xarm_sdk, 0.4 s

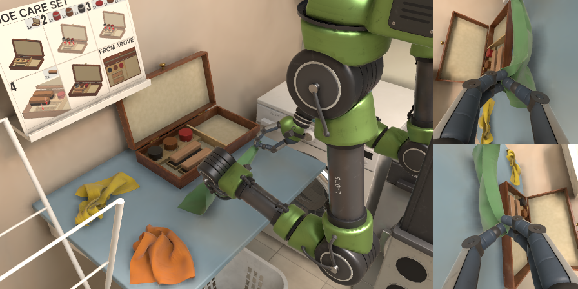R 443 -107 1023, 68 56 -48, 57 0 82, 0, tips 0 -4 145, 12 0 145, -12 3 147. L 442 99 1023, 68 -56 -48, -57 0 -82, 0, tips 0 3 145, 12 -6 147, -12 -7 146. Base. Camera -179 808 1815, 53 -61 -59, -75 -66 -1
right.set_servo_cartesian([443.5, -106.9, 1023.1, 120.4, -18.5, 118.8])
right.set_gripper_position(0)
right.move_thumb(0.0, -3.6, 144.8)
right.move_index(11.5, 0.3, 145.2)
right.move_middle(-11.5, 2.8, 147.4)
left.set_servo_cartesian([442.4, 99.3, 1022.9, -120.3, -18.7, -118.7])
left.set_gripper_position(0)
left.move_thumb(0.0, 2.8, 144.6)
left.move_index(11.5, -5.6, 146.9)
left.move_middle(-11.5, -7.2, 145.6)
base.move(0.0, 0.0, 0.0)

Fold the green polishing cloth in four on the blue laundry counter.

right.set_servo_cartesian([400.1, -107.1, 993.6, 123.0, -19.3, 117.4])
right.move_thumb(0.0, 25.5, 125.2)
right.move_index(11.5, -20.7, 132.5)
right.move_middle(-11.5, -23.8, 131.1)
left.set_servo_cartesian([398.9, 98.8, 993.0, -123.0, -19.6, -117.1])
left.move_thumb(0.0, -25.8, 124.5)
left.move_index(11.5, 20.3, 132.6)
left.move_middle(-11.5, 14.8, 133.8)
